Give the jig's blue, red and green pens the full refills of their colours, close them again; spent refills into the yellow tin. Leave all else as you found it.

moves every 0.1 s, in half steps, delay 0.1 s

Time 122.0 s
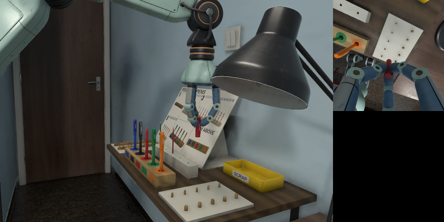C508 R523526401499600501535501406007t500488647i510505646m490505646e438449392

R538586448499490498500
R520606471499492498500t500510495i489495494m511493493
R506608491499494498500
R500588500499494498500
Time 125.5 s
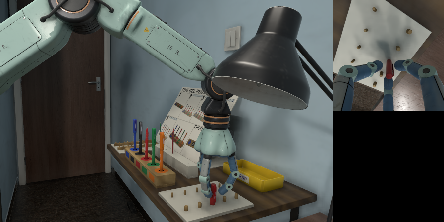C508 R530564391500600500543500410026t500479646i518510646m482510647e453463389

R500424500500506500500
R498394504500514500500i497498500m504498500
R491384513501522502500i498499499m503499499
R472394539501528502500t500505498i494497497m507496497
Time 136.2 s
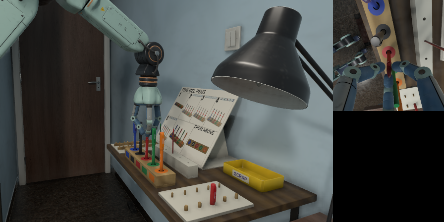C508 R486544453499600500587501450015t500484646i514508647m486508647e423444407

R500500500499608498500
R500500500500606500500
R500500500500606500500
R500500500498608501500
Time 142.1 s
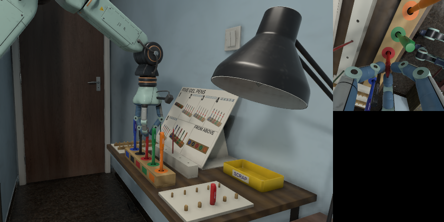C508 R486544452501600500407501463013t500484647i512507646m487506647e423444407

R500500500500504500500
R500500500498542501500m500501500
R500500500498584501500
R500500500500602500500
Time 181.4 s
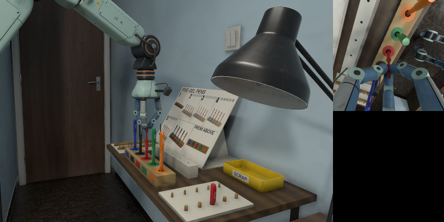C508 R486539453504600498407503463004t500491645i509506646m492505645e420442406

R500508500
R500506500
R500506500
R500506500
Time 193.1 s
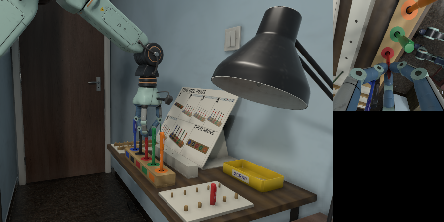C508 R486544452500600500406500465006t500490648i510506648m490506648e423444407

R500500500500604500500t500511494i488494492m513492492
R500500500500608500500t500512493i486493491m514491491
R500500500500610500500t500511494
R500500500498608501500
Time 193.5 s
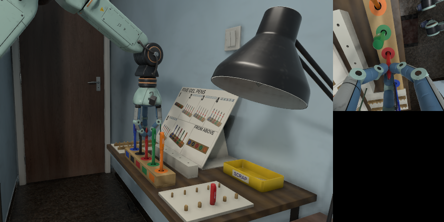C508 R486544452500600500407500536004t500491646i509505646m491506647e423444407

R500500500498606501500
R500498500500610500500
R500498500500608500500
R500500500498608501500
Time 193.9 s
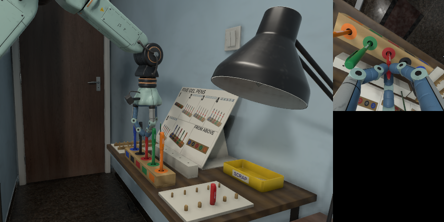C508 R486544452500600500464500593004t500491646i509505646m491506647e423444407

R500500500498608501500
R502498499500608500500
R502498499500608500500
R500500500500608500500
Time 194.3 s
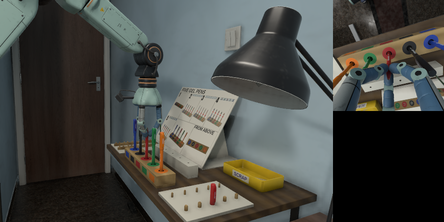C508 R486544452500600500554500584004t500491646i509505646m491506647e423444407

R500500500498608501500
R499498498498606501500
R499500498500608500500
R500500500500610500500
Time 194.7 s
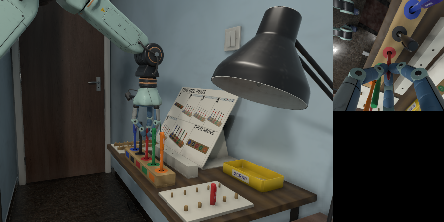C508 R486545452500600500596500529004t500491646i509505646m491506647e423444407

R500498500500608500500
R500498500497608499500
R500500500498608501500
R500500500500608500500
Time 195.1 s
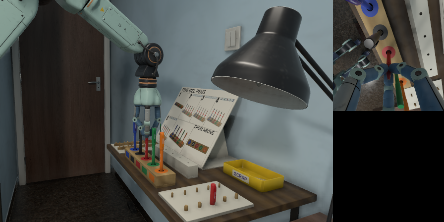C508 R486545452500600500585500448004t500491646i509505646m491506647e423444408

R499498498499608498500
R499498498499606498500
R500500500500608500500
R500500500500610500500
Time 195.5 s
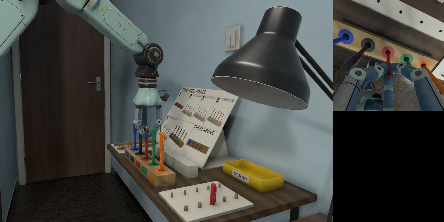C508 R486545452500600500521500402004t500491646i509505646m491506647e423444407

R500498500498608501500
R500498500498600501500
R500500500500562500500i487494493m514490491
R500498500500520500500
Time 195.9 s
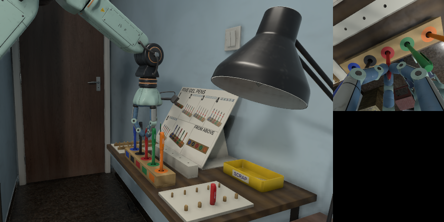C508 R486545452500600500438500421004t500491646i509505646m490506647e423444407

Rt500508496i489496495m512491493
Rt500507497i492497496m510493494
hold
Ri492496495
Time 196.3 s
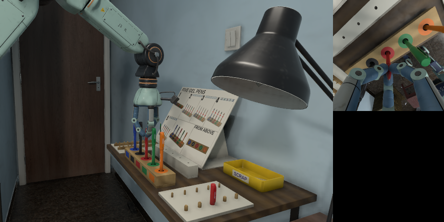C508 R486545452499600500435500424004t500491646i508506646m490505647e423444407

R500500500t500504498i496498498m506496497
Rt500500499i499500500m501500500
Rt500498500i502501500m498501500
Rt500496500i503502500m496502500
Rt500496500i504502500
Rt500496500
Ri502501500
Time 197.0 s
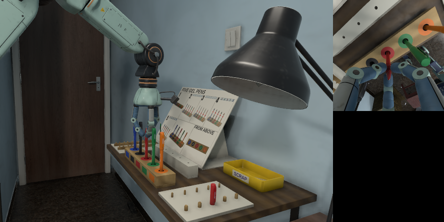C508 R486545452500600500436500423012t500487647i511507647m487507647e423444407

hold
R500500500500476500500
R500500500502434499500m500500499
R500500500502406499500
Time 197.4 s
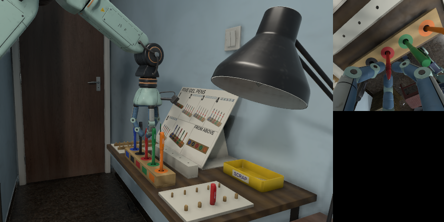C508 R486545452500600500447500415016t500484647i513508647m486508647e423444407

R500500500500396500500
R500500500500396500500
R500500500500396500500
R499500498502396499500
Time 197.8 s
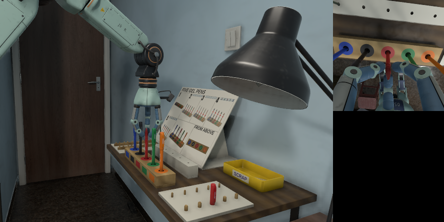C508 R486545452500600500513500401015t500484647i513508647m486507646e423444408

R500500500503396501500
R500500500500396500500
R500500500500396500500
R500500500500394500500
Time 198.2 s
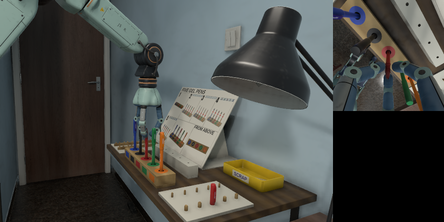C508 R486545452500600500580500440015t500484647i513508647m486508646e423444407

R500500500500396500500
R500500500501396502500
R500500500501396502500
R500500500500396500500
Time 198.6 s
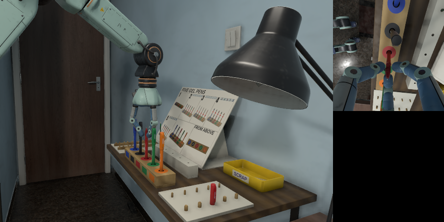C508 R486545452500600500599500516015t500484647i513508647m486508646e423444407

R500500500502396499500
R500500500502396499500
R500500500500396500500
R500500500500394500500
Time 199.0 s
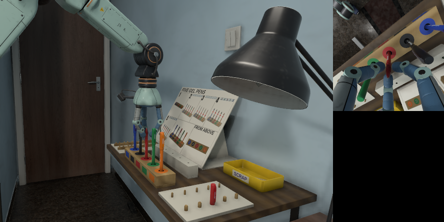C508 R486545452500600500557500582015t500484647i513508647m486508646e423444407

R500500500500396500500
R500500500500396500500
R500500500500398500500
R500500500500396500500
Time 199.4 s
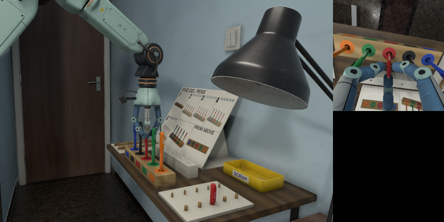C508 R486545452500600500481500598015t500484647i513508647m486508646e423444407

R500500500500394500500
R500500500502396499500
R500500500503398501500
R500500500500398500500
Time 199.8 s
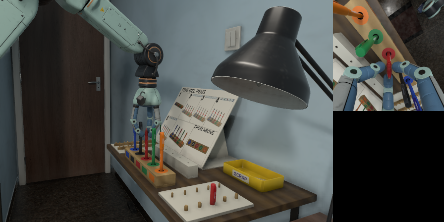C508 R486545452500600500411500546015t500484647i513508647m486508646e423444407

R500500500500394500500
R500500500500418500500t500505500i496497500m504498500
R500500500500462500500
Rt500505500i496497500m504498500
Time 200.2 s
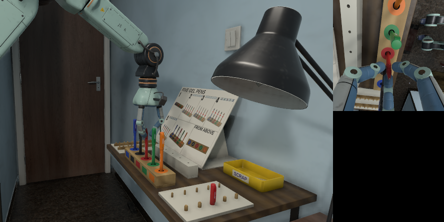C508 R486545452500600500401500485014t500485647i513508647m486507646e423444407

Rt500505500i495497500m504498500
Rt500502500i499500500m504498500
Rt500504498i495497497m505498498
Rt500508495i490494493m510495493
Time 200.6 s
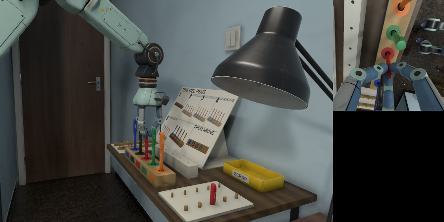C508 R486544452500600500402500481006t500490648i510506648m490506648e423444407

Rt500509494i487493492m512493492
R500500500500522500500t500507496i490495494m509495494
R500500500500564500500
R500498500500592500500
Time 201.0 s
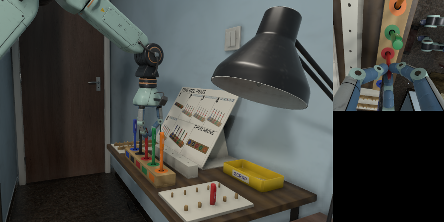C508 R486545452500600500400500503004t500491646i509505646m490505646e423444407

R500498500500602500500t500507496i489495494m511494494
R500500500500602500500t500509496i488494493m512493493
R500500500498602501500t500510495i487493492m513492492
R500498500498602501500
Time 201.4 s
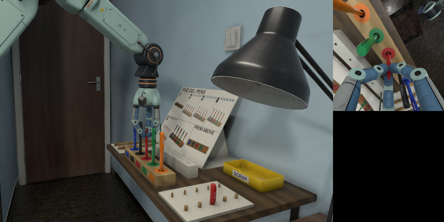C508 R486545452500600500425500566004t500491646i509505646m490505646e423444407

R500498500499600498500t500509495
R500500500499602498500i487494492
R500500500500602500500
R500498500501602502500
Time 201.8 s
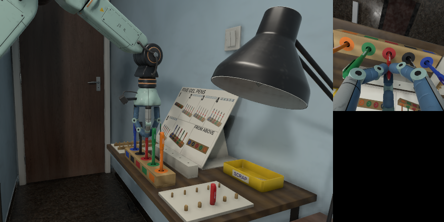C508 R486545452501600500493500600004t500491646i509504646m490505646e423444407

R500498500500602500500
R502500499498602501500
R500500500498602501500
R500498500500602500500
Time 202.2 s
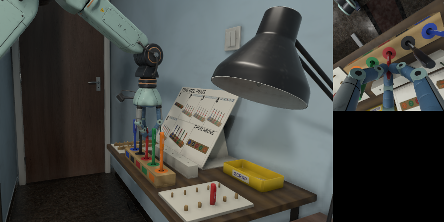C508 R486545452500600500565500576004t500491646i508504646m490505646e423444408

R499498498500602500500
R499498498500602500500
R500500500500602500500
R500500500500576500500
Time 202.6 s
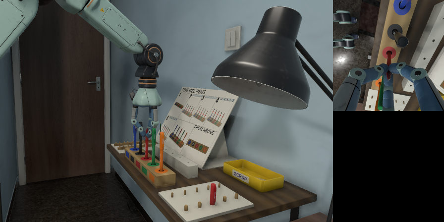C508 R486545452500600500600500499004t500491646i508504646m490505646e423444407

R500498500500538500500i487495493m514492491
hold
hold
hold
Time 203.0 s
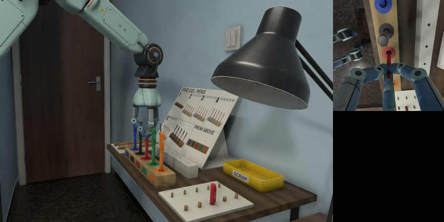C508 R486545452500600500598500482004t500491646i508505646m490505646e423444407

hold
hold
R501498497
hold
R500498500
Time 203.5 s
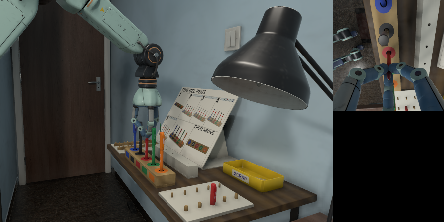C508 R486545452500600500598500483004t500491646i508505646m490505646e423444407

hold
hold
R500498500498516501500
R500498500498532501500
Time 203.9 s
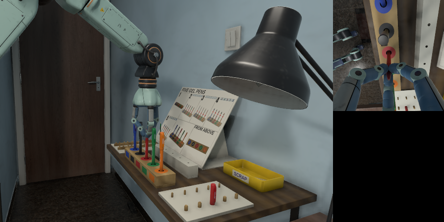C508 R486545452500600500598500481004t500491646i508505646m490505646e423444407

R500498500500536500500
R499498498500536500500
R499498498500536500500i486496493m514491491
R500498500500536500500
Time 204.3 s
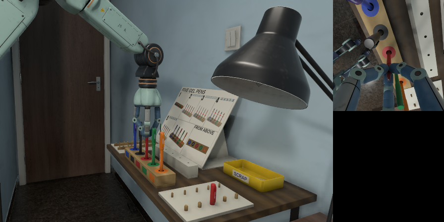C508 R486545452500600500589500455004t500491646i508505646m490506646e423444407

R500498500500536500500
R500498500499536498500
R500498500499536498500
R499498498500536500500
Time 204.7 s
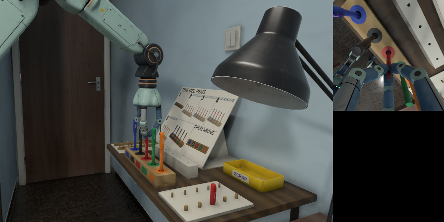C508 R486545452500600500573500432004t500491646i508505646m490505646e423444407

R499498498500536500500
R500498500500536500500
R500498500500536500500
R500498500500536500500
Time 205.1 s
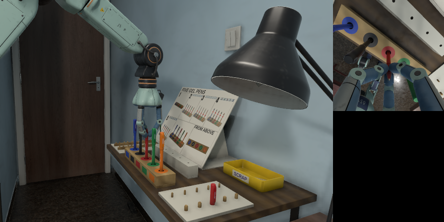C508 R486545452500600500552500414004t500491646i509504646m491507646e423444407

R500498500498536501500
R500498500498536501500t500508496i484498492m513488491
R499498498500536500500t500507497i486499494m511489492
R499498498500536500500t500505498i489501495m509490493
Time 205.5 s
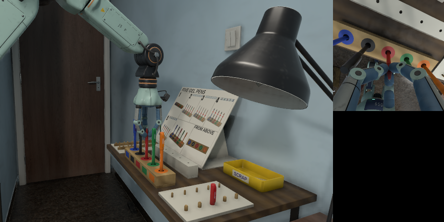C508 R486545452500600500523500403004t500491646i509504647m491506646e423444407

R500498500500536500500t500505497
R500500500500534500500
R500498500500526500500i488500495
R500498500500518500500
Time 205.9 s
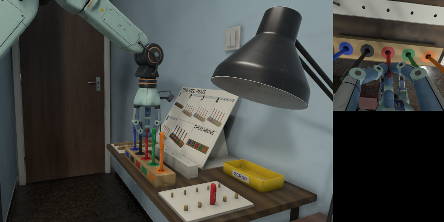C508 R486545452500600500500500400004t500490646i510504647m491505646e423444407

R500500500500514500500
R500500500500494500500
hold
hold
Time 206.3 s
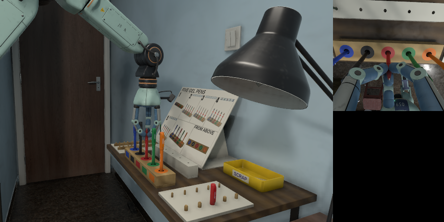C508 R486545452500600500498500400004t500490646i509504646m491506646e423444407

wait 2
Rt500504498i493500497m505494496
Rt500501500i499500500m501499500
Rt500498500i502501500m498501500
Rt500496500i503502500m497502500
Rt500496500i503503500m497501500
